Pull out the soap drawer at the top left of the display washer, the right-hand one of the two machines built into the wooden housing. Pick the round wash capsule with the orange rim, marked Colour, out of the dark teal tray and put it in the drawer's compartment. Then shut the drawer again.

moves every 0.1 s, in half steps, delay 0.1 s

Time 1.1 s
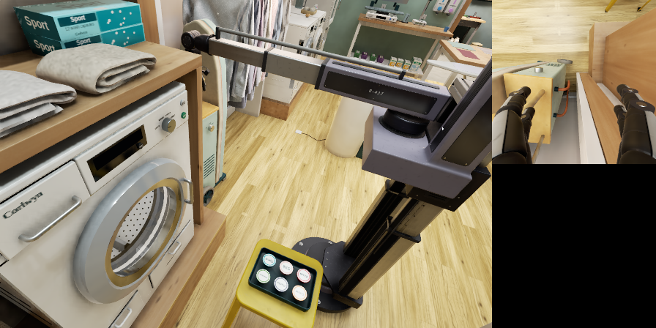C540 R446642547500600500461500408126t518426647i518574647m482574647r482426647e468581536

hold
R511500492t500506500i500494500m500494500r500506500
R528500478500500502500t500512500i500489500m500489500r500511500
R551500457501502504500i500489500m500489500r500511500
R575500437501502504500t500509499i500489499m500489499r500511499
R590500427501504504500t500506500i500489500m500489500r500511500
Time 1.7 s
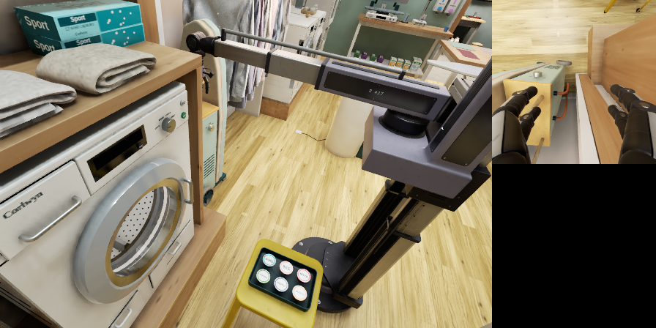C540 R455642539498600501460500408106t518439647i518561647m482561647r482439647e479581528

R597500424501504506500t500505500i500489500m500489500r500511500
R597500422501504506500t500506500i500488500m500488500r500512500
R599500420501502506500t500507500i500489500m500489500r500511500
R595498422501502506500t500508500i500489500m500489500r500511500
R595500422499502506500t500508500i500488500m500488500r500512500
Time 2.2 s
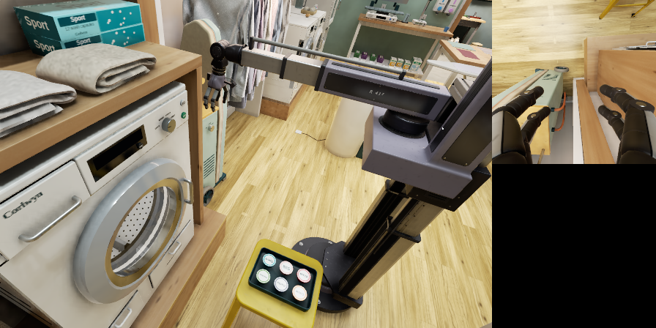C540 R480642519492600502457499410080t518449647i518544647m482544647r482456647e508581508

R594498417499504506500t500508500i500488500m500488500r500512500
R589498409499506508500t500509500i500488500m500488500r500512500
R578498401498508510500t500509500i500488500m500488500r500512500
R569496395496510512500t500511500i500488500m500488500r500512500
R558496388496512514500t500512500i500489500m500489500r500511500
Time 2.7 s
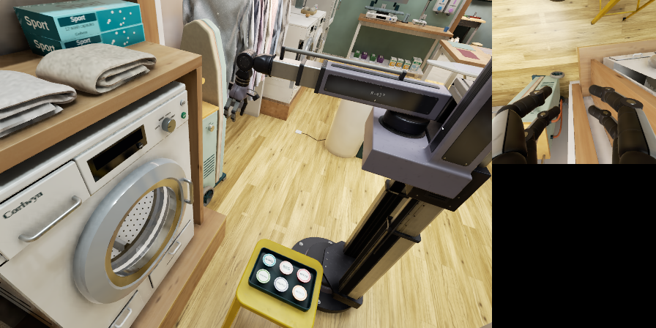C540 R501641495484599502452494412049t518462647i518527647m482527647r482473647e535581486

R545494381496516514500t500512500i500494500m500494500r500506500
R532494373496518516500t500512500i500496500m500496500r500504500
R518492371493518517500t500504499i500493498m500493498r500507498
R504490371493520517500t500513496i500479492m500479492r500521492
R492490369491520519500t500504500i500501500m500501500r500499500
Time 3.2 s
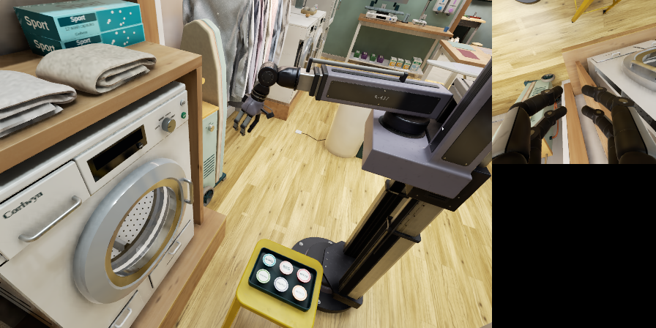C540 R508639463471596502440483422021t518477646i518514645m482514645r482486645e551581459

R481488372491522519500t500509498i500492497m500492497r500508497
R473486372491522519500t500498502i500511504m500511504r500489504
R463482373491522519500
R457482372491522521500
R451480371491524521500i500504501m500504501r500496501
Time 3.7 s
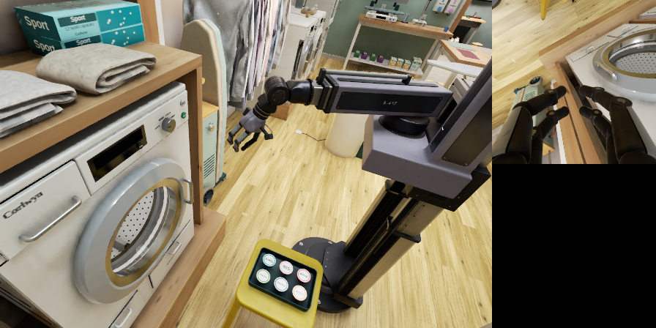C540 R502636433457590503431469434020t518481646i518517646m482517646r482483646e553581438

R449480373489524521500
R447478374489524521500
R448480379489524521500
R446478376489524521500
R445476374488524522500
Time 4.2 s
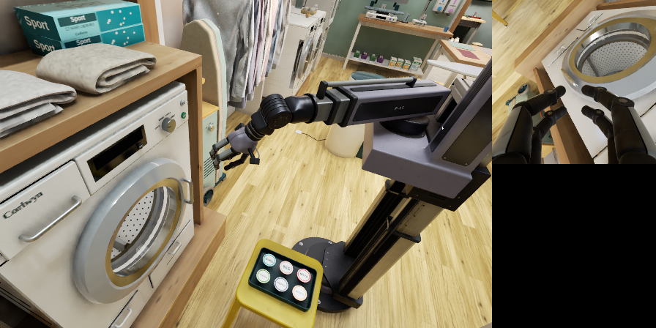C540 R487630398441580507426450456023t518480646i518520647m482520647r482480647e546581403

R446476378488522522500
R444474378488522522500
R442474378488524522500
R440472377486524522500
R441472382487524520500
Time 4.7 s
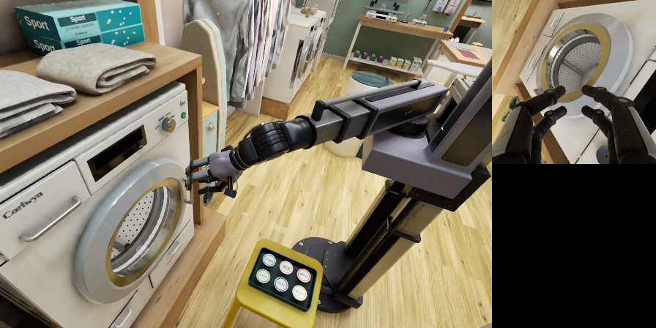C540 R473624370430570513429434474023t518480646i518520647m482520647r482480647e539581378

R439470381486524522500
R436468379488526522500
R436468381488526522500
R433468382486526522500
R433468384486526522500
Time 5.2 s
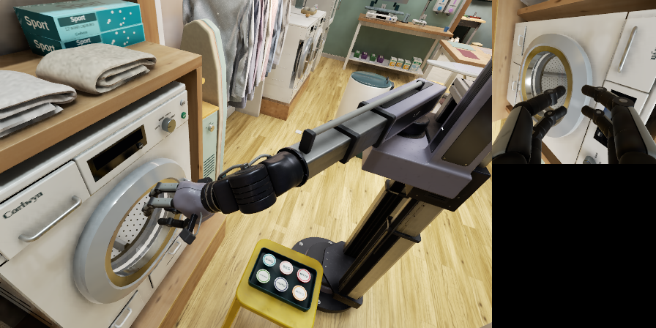C540 R457616339421557523440420497023t518480646i518520647m482520647r482480647e526581345

R434468389488526522500
R438470393490524523500
R450476415491518519500
R465482438494512513500
R479486464497506508500
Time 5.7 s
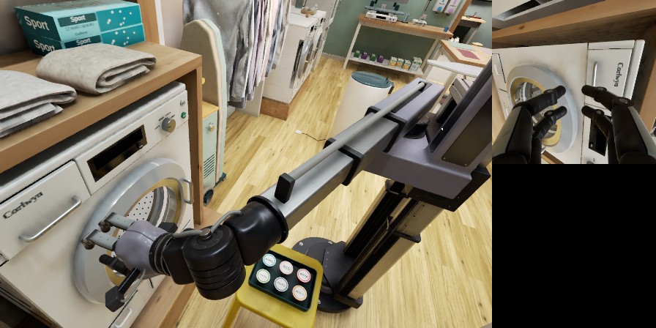C540 R442609314418546534457411516023t518480646i518520647m482520647r482480647e512581312

hold
hold
hold
R498500502
R486502510498500498500
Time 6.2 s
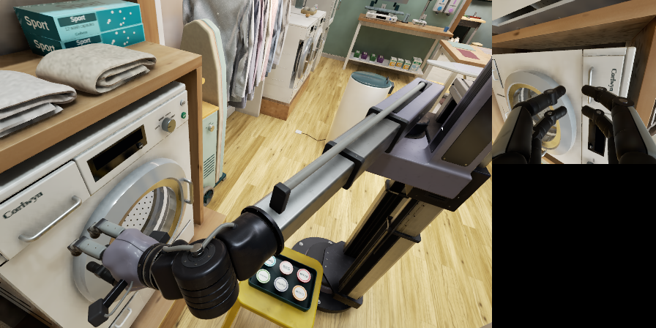C540 R441608311417544535460410517023t518480646i518520647m482520647r482480647e509581307

R472504522
R451506539498502498500
R438508549499500496500
R430508550
R432504546498500498500
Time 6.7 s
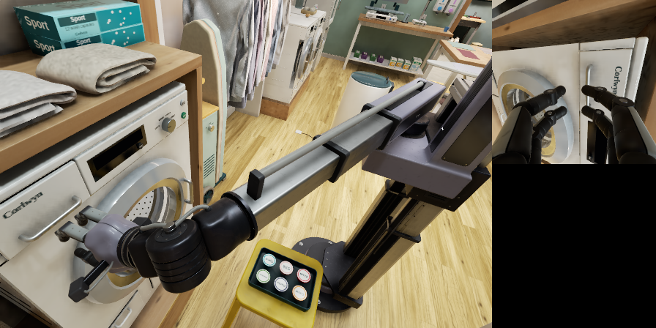C540 R428609321419547535457412518023t518480646i518520647m482520647r482480647e497580315

R440504535
R452502523t500503500i500497500m500497500r500503500
R463500517t500505500i500495500m500495500r500505500
R472500512i500495500m500495500r500505500
Rt500505500i500495500m500495500r500505500
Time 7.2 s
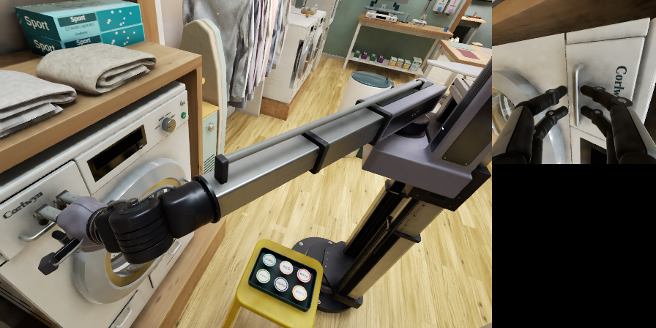C540 R417610327419548535456412519017t518484647i518517647m482517647r482483647e487580320

R496500501t500505500i500495500m500495500r500505500
Rt500505500i500495500m500495500r500505500
Rt500505500i500495500m500495500r500505500
Rt500499500i500495500m500495500r500506500
Rt500499500i500497500m500499500r500501500
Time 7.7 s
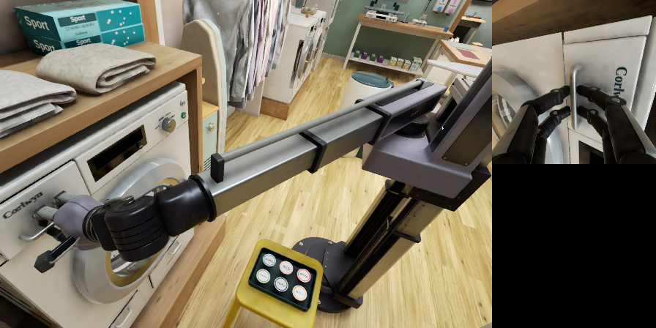C540 R416610327419547535456412519006t518488647i518510647m482510647r482489648e485580321

Rt500512494i500484492m500483492r500517492
R507500495t500524487i500469480m500469480r500532480
R520500491t500531481i500460470m500459470r500542469
R537498483m500461471r500540470
R554496478i500468476m500468476r500536473
R569496470
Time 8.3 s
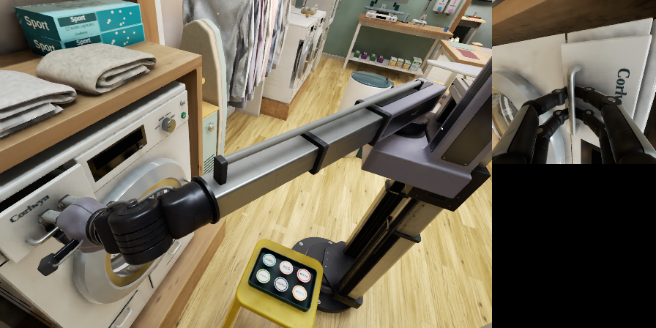C540 R418610326419548535456412519000t518492645i518501643m482502643r482495645e488581320

R580496466t500501500i500502502m500501502r500502500
R591496461t500512494i500486493m500486493r500519490
R595498460t500523487i500472482m500472481r500533478
R596500458t500529482i500466474m500465473r500540470
R591500461i500467474r500540470
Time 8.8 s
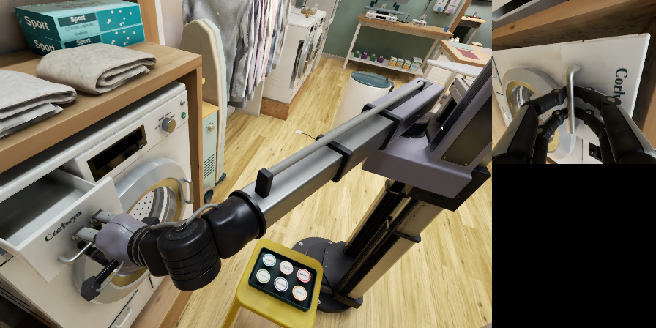C540 R440610317419547535456412519000t518491646i518501644m482503644r482493646e510580312

R586500465t500529481m500466474
R574500469
R558500477
R541498482t500522488i500478485m500475484r500530480
R526500490t500507497i500497498m500495498r500510495
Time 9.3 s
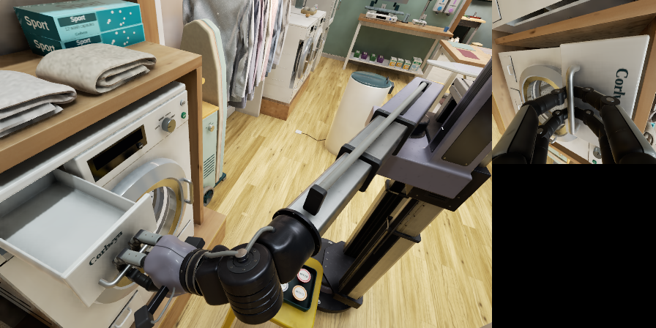C540 R457610309419547535456412519000t518491646i518500643m482502643r482493646e524580307

R519500493t500496501i500510503m500508503r500495501
R515500494t500491501i500516503m500514503r500490501
R513500496t500489500i500516502m500515502r500489500
R511502496t500490499r500490499
R507502497t500497500r500495500
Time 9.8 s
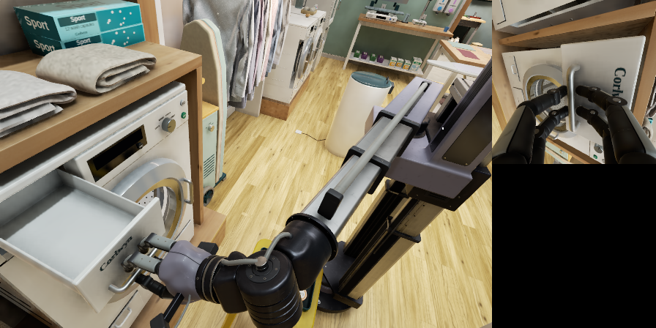C540 R462609307419547535457412519018t518481647i518515646m482515646r482484647e528580305

R504502499t500501500r500498500
hold
Rt500502500r500501500
hold
R502500498
R520500491
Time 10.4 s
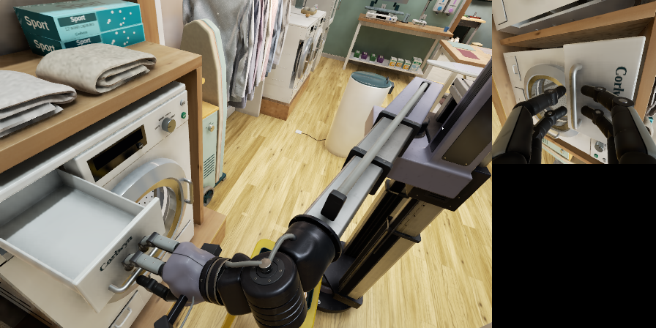C540 R463610307419547535457412519021t518481647i518518646m482519646r482481647e529580304

R543502486498498500500
R572506493490486502500
R596508507477474503500t500497500i500503500m500503500r500497500
R607510525467464501500t500491500i500509500m500509500r500492500
R602512534462458498500t500486500i500514500m500514500r500486500
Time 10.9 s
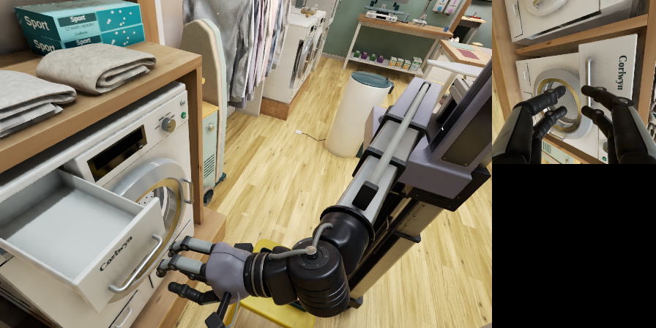C540 R479611306415549519455414523024t518480647i518520646m482520646r482480647e543581311

R599516540460456494500t500485500i500516500m500516500r500485500
R595514541461456488500
R595514543464456482500
R593514543465454478500r500497500
R587512540469458475500m500501500
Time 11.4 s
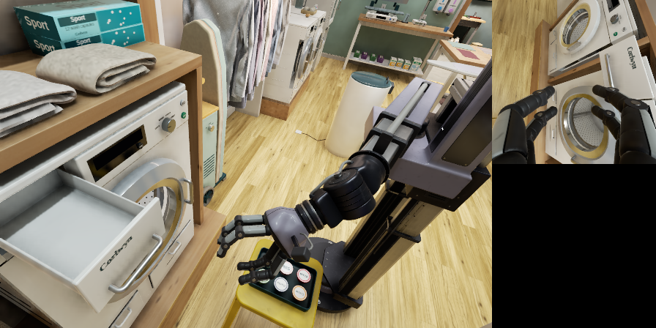C540 R507615316424556465435430529057t518463647i518536646m482537646r482464647e570581355

R583512539474460474500
R583512541476460470500
R581514539481460469500
R587514540483458465500
R591514540488456462500
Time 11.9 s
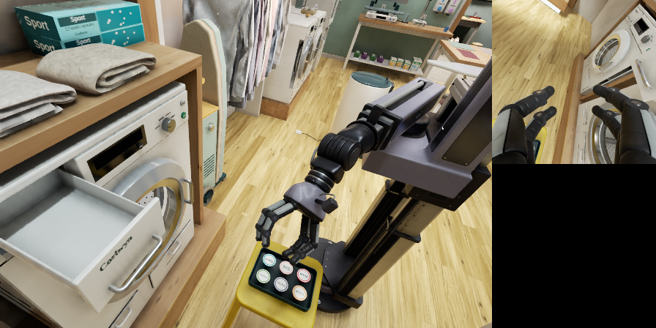C540 R527618324453561436414451516058t518463647i518537646m482537646r482463647e574580378

R593514541492454460500
R595514541496454459500
R595514539502454460500
R593514539508456461500
R580512533511462465500
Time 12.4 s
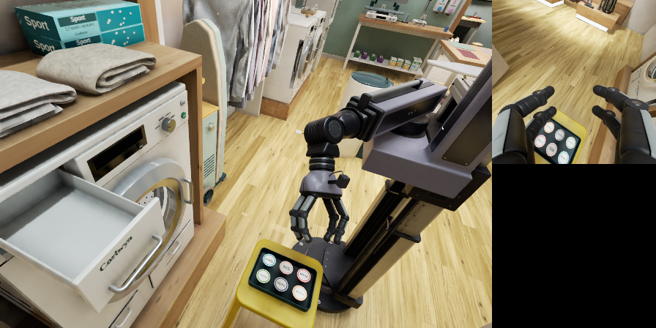C540 R555621335507567426403487479058t518463647i518537646m482537646r482463647e572580395

R559510525510472475500
R534506515508482485500
R515504506
hold
R500502500500498498500
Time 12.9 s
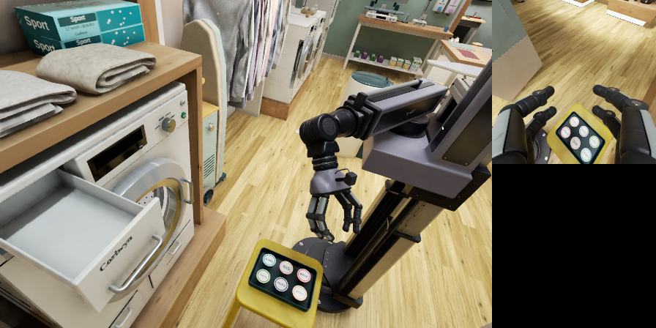C540 R564623339525569432406500466058t518463647i518537646m482537646r482463647e570580395

hold
hold
R500502500
R500508500e500508500
R500516500e500516500
R500526500e500526500
